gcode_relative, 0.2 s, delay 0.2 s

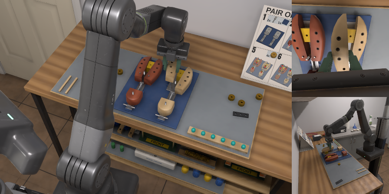R 568 -136 107, 0 0 -100, 2 -100 0, 37. Base. Camera -282 -285 993, 60 18 -78, 28 -96 0

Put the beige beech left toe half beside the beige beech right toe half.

G91 G1 X0.2 Y0.1 Z-6.5 A0.0 B0.0 C0.0 S27.4
